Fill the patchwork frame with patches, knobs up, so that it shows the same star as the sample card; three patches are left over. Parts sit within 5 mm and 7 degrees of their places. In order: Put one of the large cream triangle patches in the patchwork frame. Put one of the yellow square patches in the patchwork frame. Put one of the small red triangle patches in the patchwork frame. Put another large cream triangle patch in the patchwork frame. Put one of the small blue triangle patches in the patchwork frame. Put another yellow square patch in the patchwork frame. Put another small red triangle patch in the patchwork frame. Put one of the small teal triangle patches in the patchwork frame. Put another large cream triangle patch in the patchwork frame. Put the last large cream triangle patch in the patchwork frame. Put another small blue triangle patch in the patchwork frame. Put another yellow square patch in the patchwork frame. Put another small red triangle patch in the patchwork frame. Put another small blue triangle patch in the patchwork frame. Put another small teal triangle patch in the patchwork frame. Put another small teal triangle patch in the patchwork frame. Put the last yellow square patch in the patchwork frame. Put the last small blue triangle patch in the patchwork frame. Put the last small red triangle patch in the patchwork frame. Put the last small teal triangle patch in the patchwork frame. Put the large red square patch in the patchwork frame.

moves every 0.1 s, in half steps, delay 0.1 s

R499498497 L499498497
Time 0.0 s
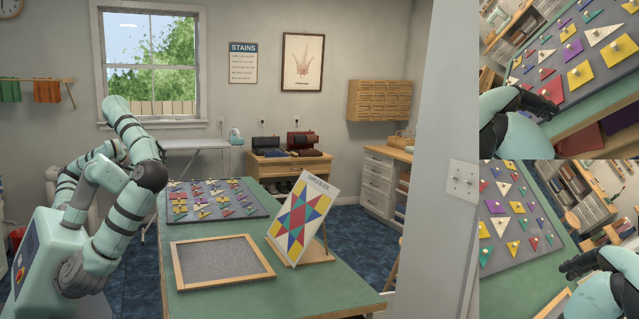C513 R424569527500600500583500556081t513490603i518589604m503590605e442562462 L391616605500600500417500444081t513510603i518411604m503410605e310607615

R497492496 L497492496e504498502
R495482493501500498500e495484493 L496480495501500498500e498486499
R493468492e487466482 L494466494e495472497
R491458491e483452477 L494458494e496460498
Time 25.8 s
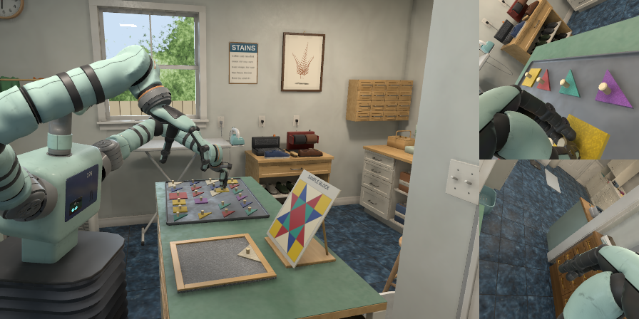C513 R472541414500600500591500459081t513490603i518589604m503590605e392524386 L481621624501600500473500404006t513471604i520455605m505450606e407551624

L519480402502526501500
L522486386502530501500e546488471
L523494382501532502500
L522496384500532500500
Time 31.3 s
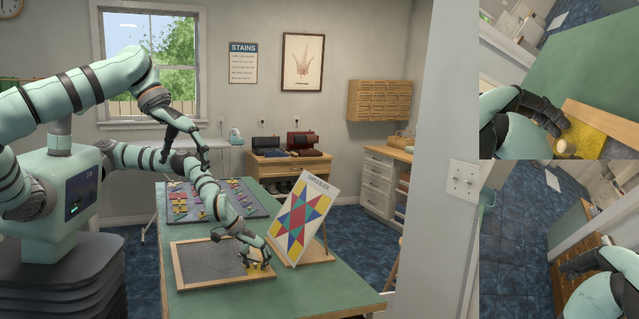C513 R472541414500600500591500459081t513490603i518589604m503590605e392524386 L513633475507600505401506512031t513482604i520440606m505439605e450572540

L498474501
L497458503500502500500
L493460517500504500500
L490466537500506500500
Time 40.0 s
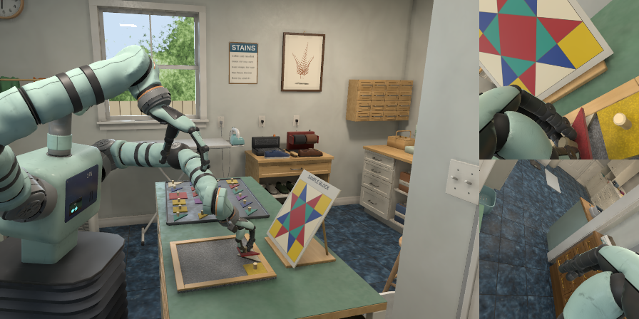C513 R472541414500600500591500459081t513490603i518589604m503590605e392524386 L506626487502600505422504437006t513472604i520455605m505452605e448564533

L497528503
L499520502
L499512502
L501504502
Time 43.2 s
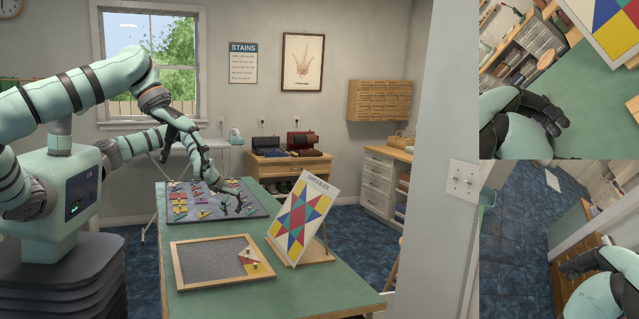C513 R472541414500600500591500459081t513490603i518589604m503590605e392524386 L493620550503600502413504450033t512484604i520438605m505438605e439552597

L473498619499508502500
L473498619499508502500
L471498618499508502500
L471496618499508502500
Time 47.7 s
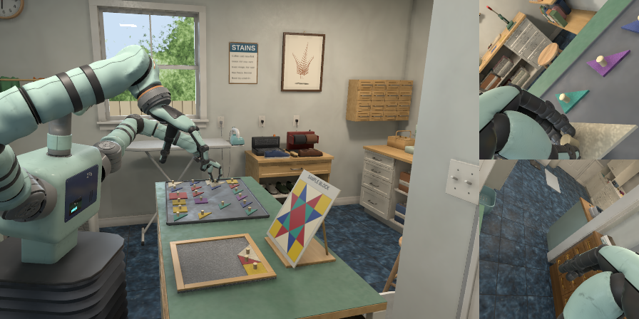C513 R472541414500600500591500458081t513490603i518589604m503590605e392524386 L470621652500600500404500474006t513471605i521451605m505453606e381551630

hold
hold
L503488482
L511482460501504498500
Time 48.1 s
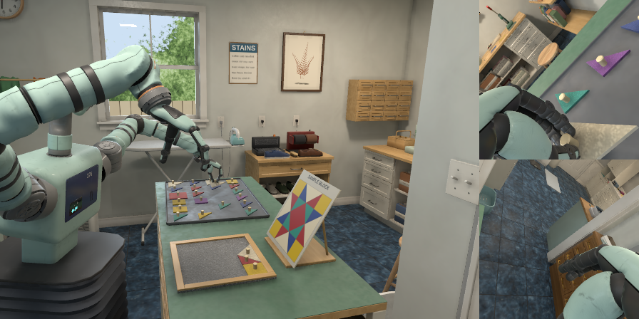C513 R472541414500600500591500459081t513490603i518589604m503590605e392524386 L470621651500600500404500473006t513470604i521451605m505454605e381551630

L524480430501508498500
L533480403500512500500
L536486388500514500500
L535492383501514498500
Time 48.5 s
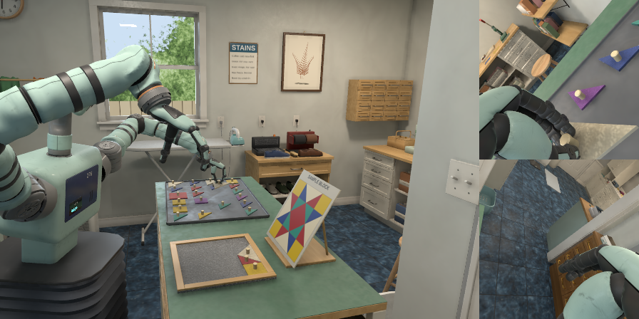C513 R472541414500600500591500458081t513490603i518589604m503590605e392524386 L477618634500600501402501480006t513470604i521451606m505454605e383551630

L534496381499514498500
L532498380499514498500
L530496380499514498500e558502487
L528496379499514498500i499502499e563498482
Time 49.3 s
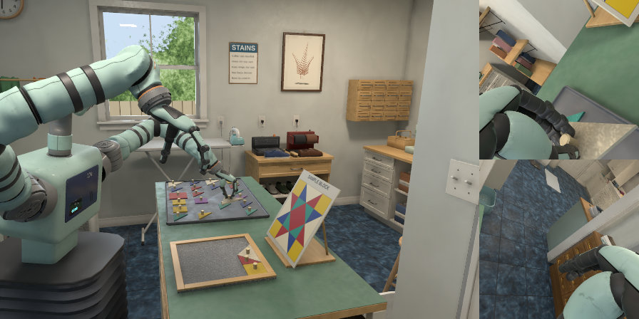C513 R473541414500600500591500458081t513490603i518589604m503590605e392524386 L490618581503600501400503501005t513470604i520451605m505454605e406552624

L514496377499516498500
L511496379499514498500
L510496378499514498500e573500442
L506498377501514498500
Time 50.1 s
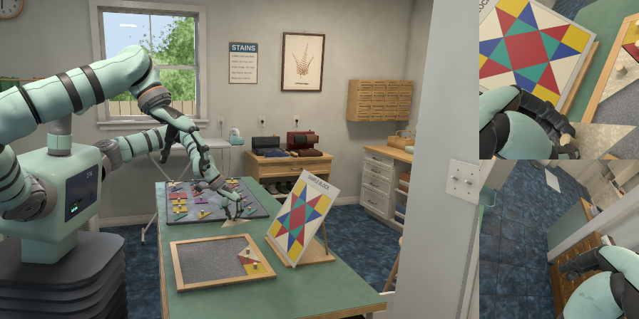C513 R472541414500600500591500458081t513490603i518589604m503590605e392524386 L495618525506600499403506523006t513470604i520451605m505454605e438554599

L494496380499514498500e545504407
L491496379499514498500e537506406
L489498378499516498500
L488498380497514497500
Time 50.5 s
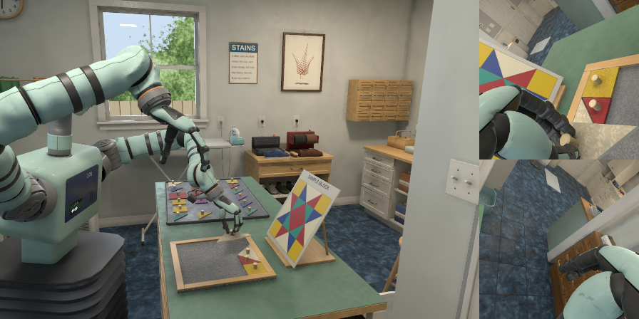C513 R473541414500600500591500458081t513490603i518589604m503590605e392524386 L494618498507600498406507534006t513470604i520451605m505454605e447555579

L486516388497514497500
L487528399499512498500
L489530428499508498500
L491522458497506497500
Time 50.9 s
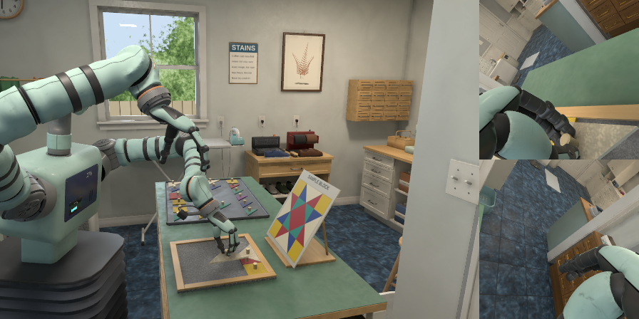C513 R472541413500600500591500458081t513490603i518589604m503590605e392524386 L491623473508600497410508542006t513470604i520451605m505454605e451560557

L496512484
hold
hold
hold
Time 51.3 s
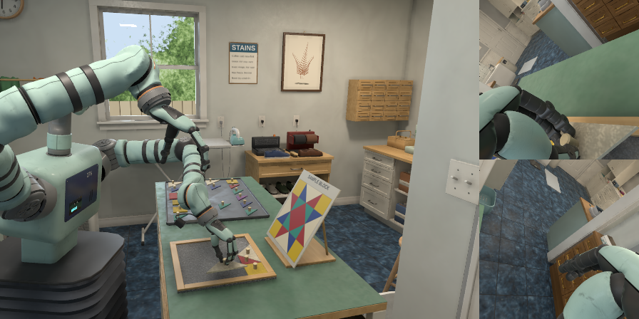C513 R472541414500600500591500459081t513490603i518589604m503590605e392524386 L491625470508600496411509544006t513470604i520451605m505454605e452563553

L498496501
hold
L497496503
L496496507
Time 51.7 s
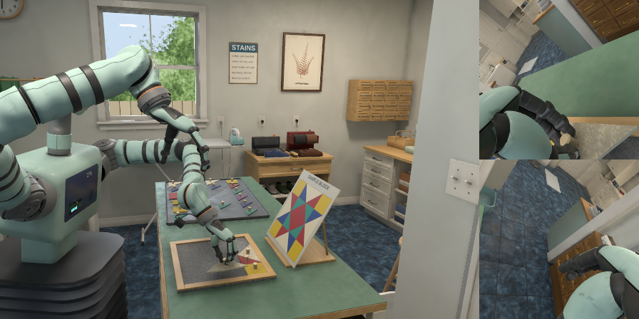C513 R472541414500600500591500459081t513490603i518589604m503590605e392524386 L491625470509600496411509544006t513470604i520451605m505454605e452563553

hold
hold
hold
L499514502499500502500
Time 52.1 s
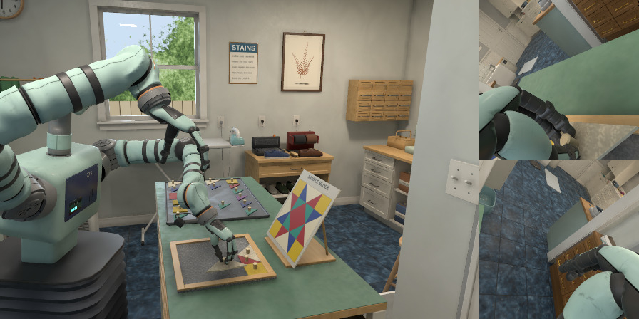C513 R472541414500600500591500459081t513490603i518589604m503590605e392524386 L490625470509600496411510544006t513470604i520451605m505454605e452563553

L499530504498498506500e502516494
L499528504
L499520502499500502500
L500510500
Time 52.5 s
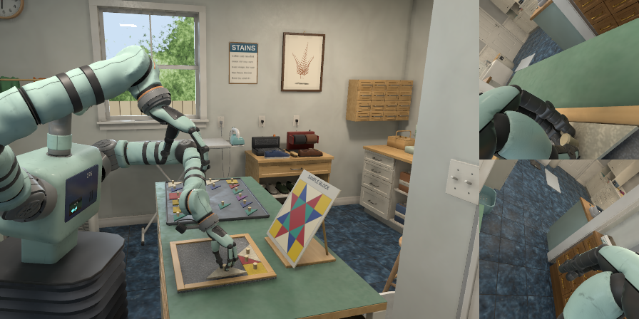C513 R472541414500600500591500458081t513490603i518589604m503590605e392524386 L491630470506600495410507543006t513470604i520451605m505454605e452565553

L498502499
L499498498
L501498498
hold
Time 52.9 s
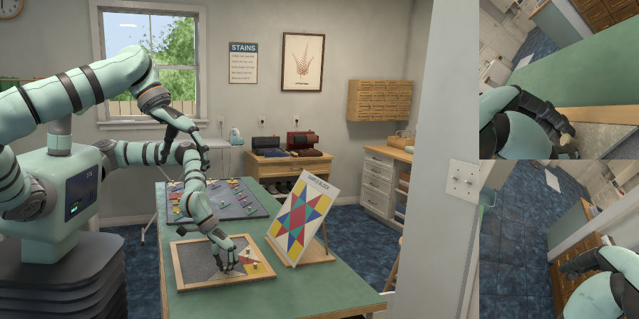C513 R472541414500600500591500459081t513490603i518589604m503590605e392524386 L491632470505600495410507543006t513470604i520451605m505454605e452567552

L498498501
hold
hold
L498498501t500499500
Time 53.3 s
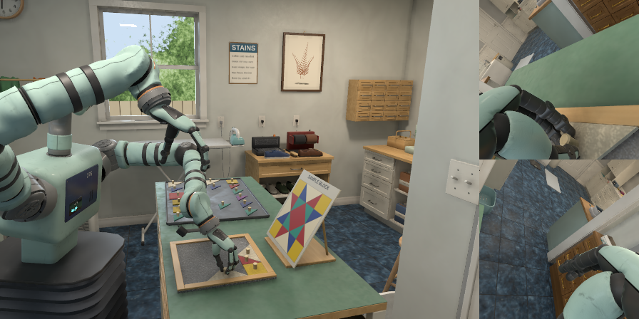C513 R472541414500600500591500459081t513490603i518589604m503590605e392524386 L491633469505600495410507543005t513470604i520451605m505454605e452567551

Li500501500
Lt500501500i500499500m500499500
L498496501t500501500i500498500m500498500
L498494501t500502500i500497500m500497500
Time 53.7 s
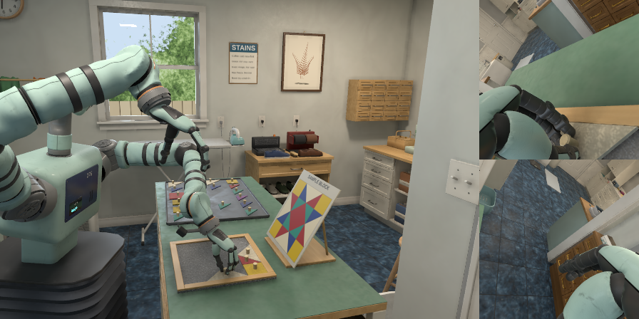C513 R472541414500600500591500459081t513490603i518589604m503590605e392524386 L491633469505600495410507543007t512471605i520451605m505454605e452567551

Lt500503500i500497500m500497500
L497494503t500506500i500494500m500493500
L497490503t500511500i500490500m500488500
L499474502i500490500m500488500
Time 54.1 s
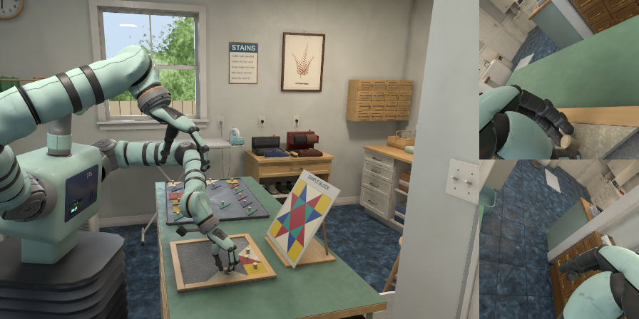C513 R472541414500600500591500458081t513490603i518589604m503590605e392524386 L491632469505600495410507543015t512475605i520446605m505448605e452567552

L499458504
L499460518500496500500
L501468540500490500500
L505468572499480502500
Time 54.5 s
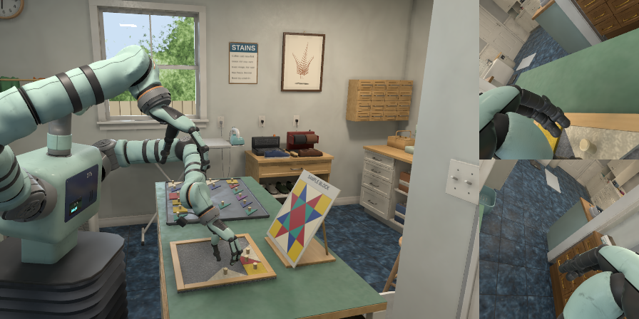C513 R472541414500600501591500459081t513490603i518589604m503590605e392524386 L491626471506600495410507542032t512483605i520438605m505438605e452563553

L509466602501472502500
L509478621502468501500e487466575
L507492629502466501500
L505496630501466502500
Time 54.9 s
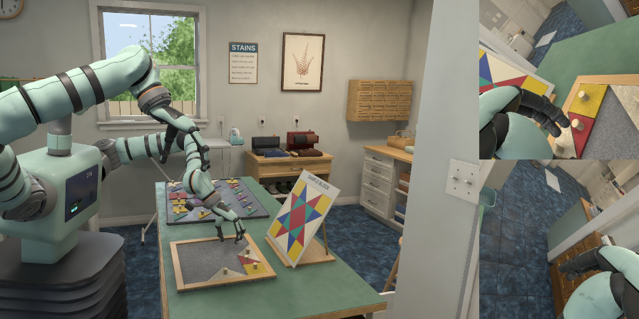C513 R472541414500600500591500459081t513490603i518589604m503590605e392524386 L493620495506600496402507521033t512483605i520438605m505438605e450556568

L501498629501466502500
L500498631501464502500
L498498630501464502500
L497498630503464503500
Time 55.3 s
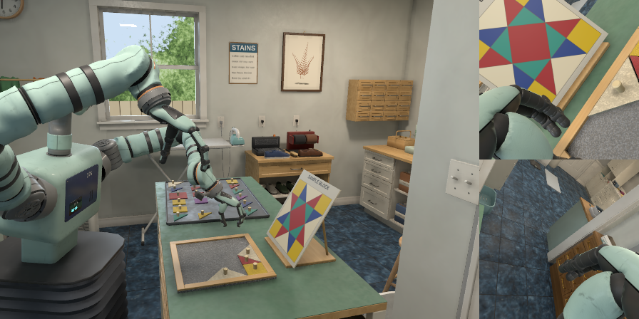C513 R472541414500600501591500459081t513490603i518589604m503590605e392524386 L494620523506600498400506495033t512483605i520438605m505438605e444553587

Re503500503 L494500631503464503500e457488565
L492500631501464502500e451486563
L490498630501464502500
L488496630501464502500
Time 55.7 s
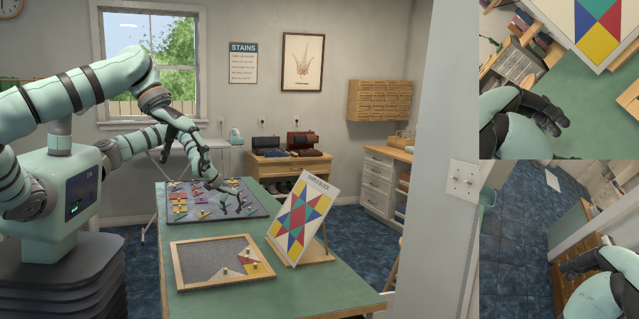C513 R472541414500600500591500458081t513490603i518589604m503590605e392524386 L493620548505600499404504472033t512483605i520438605m505438605e433551603

L484498629501464502500
L483498628501464502500
L483498628502464501500
L479498627502464501500
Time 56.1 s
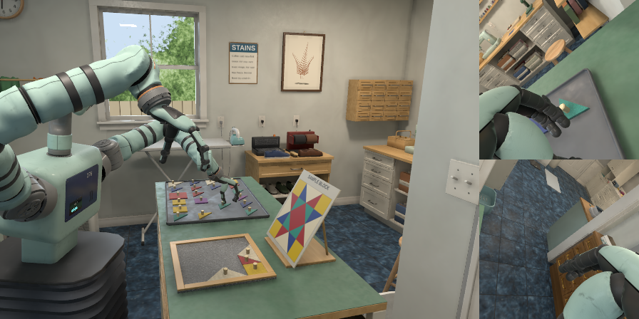C513 R472541414500600500591500459081t513490603i518589604m503590605e392524386 L490620580503600500417503444033t512483605i520438605m505438605e421550615

L477498626501466502500
L475498624499466502500
L473498623500464500500
L471496625502464501500
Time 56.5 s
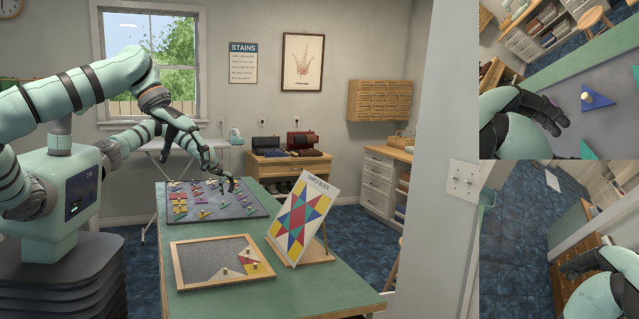C513 R472541414500600500591500459081t513490603i518589604m503590605e392524386 L486620605502600500433502426033t512483605i520438605m505438605e408551623

L467496624501466502500
L466496621499466502500
L464498621500466500500
L463498623502464501500
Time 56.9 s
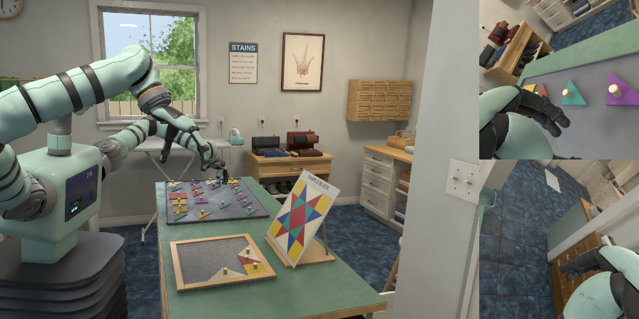C513 R472541414500600500591500459081t513490603i518589604m503590605e392524386 L478620636501600500458500409033t512483605i520438605m505438605e399552627

L462496620502466501500
L459498615500466500500
L459500607500468500500
L469500581502478501500
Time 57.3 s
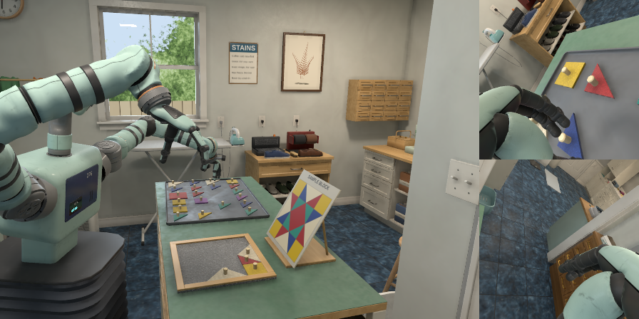C513 R472541414500600500591500459081t513490603i518589604m503590605e392524386 L470621663500600499483499401033t512483605i520438605m505438605e395553629

L482498549502486501500e514500496
L492498521
hold
hold
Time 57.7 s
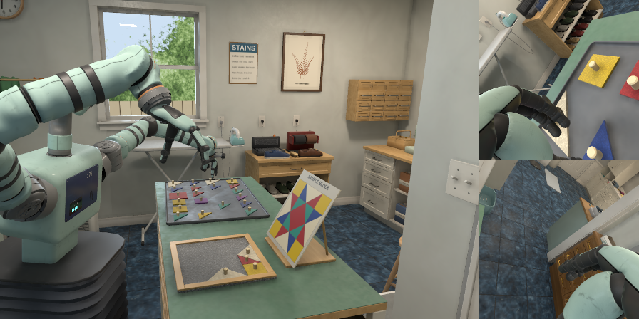C513 R473541414500600500591500459081t513490603i518589604m503590605e392524386 L467621673500600499492499400033t512483605i520438605m505438605e396553628

hold
L496496499
hold
L499508498t500494500i500505500m500504500
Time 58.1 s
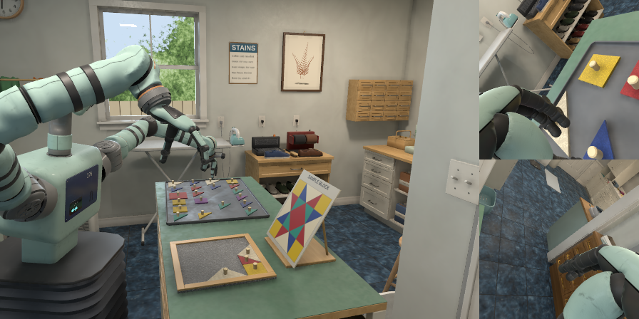C513 R472541414500600500591500459081t513490603i518589604m503590605e392524386 L466621673500600500492500400033t512483605i520438605m505438605e396553628

L501530498
L501542498t500494500i500506500m500504500
L501540498t500495500i500506500m500505500
L498530499t500496500i500506500
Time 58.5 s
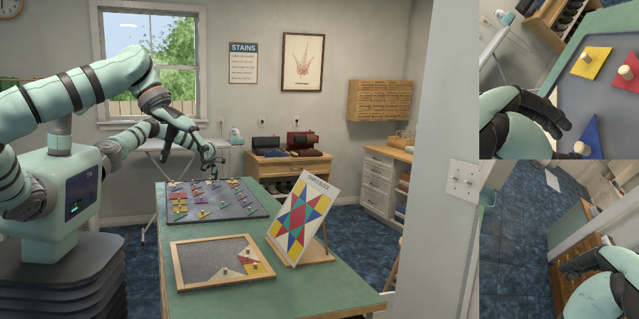C513 R473541414500600500591500459081t513490603i518589604m503590605e392524386 L467629673500600500492500400023t512478605i520443605m505442605e399555628

L498520499t500496500i500506500m500504500
L496510499t500495500i500506500m500505500
L497502497t500495500i500506500
Lt500495500m500505500
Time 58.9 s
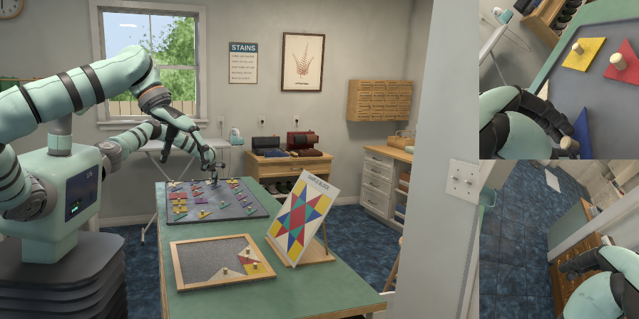C513 R472541414500600500591500459081t513490603i518589604m503590605e392524386 L467633673500600500492500400013t513474605i520449606m505446605e401556628

Lt500496500m500505500
Lt500499499i499502499m500500499
Lm500498500
L498486499
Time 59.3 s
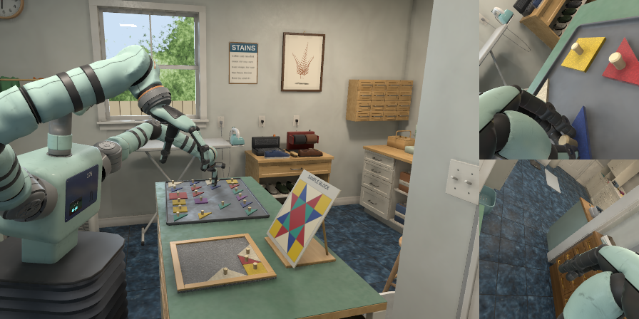C513 R472541414500600500591500458081t513490603i518589604m503590605e392524386 L467633673500600500492500400006t512471605i520453606m505451605e401556628

L498470499t501499500m500499501
L499452498
L497440497m500501500
L497450497t500499500
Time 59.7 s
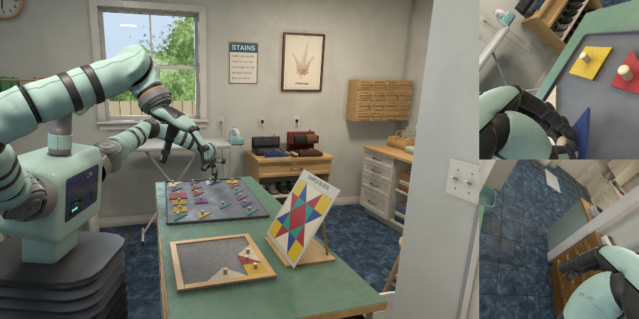C513 R472541414500600500591500458081t513490603i518589604m503590605e392524386 L467626673500600500492500400007t513470604i520454605m505449606e399555628

L499474498
L498492499i500501500
hold
hold
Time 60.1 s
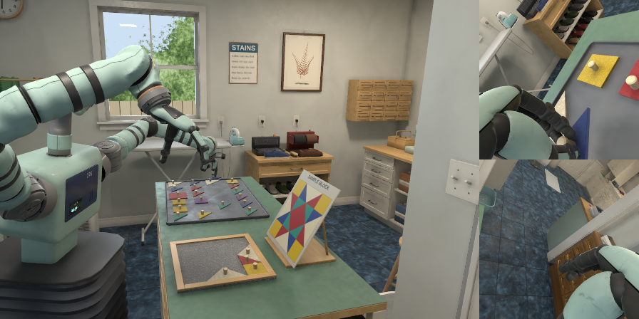C513 R472541414500600500591500458081t513490603i518589604m503590605e392524386 L467622673500600500492500400006t513470604i520454605m505449605e397553628

hold
hold
L499496496
L499496496
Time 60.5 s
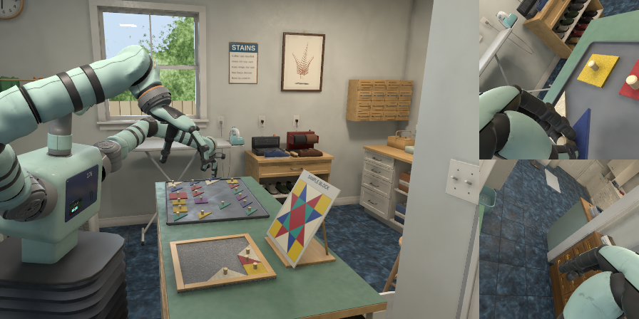C513 R472541414500600500591500459081t513490603i518589604m503590605e392524386 L467622673500600500492500400006t513470604i520454605m505449605e396553628

hold
hold
L500488479502502499500
L504482457502506499500
L510478428500514500500
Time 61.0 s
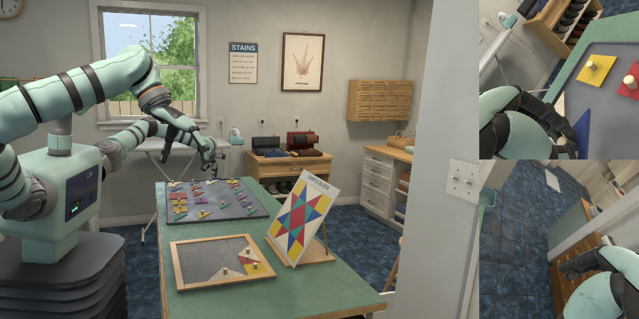C513 R473541414500600500591500458081t513490603i518589604m503590605e392524386 L467622672500600500492500400006t513470604i520454605m505449605e396553628

L514478398499520502500
L517486382500522500500
L518492376502524501500
L519496374499524502500
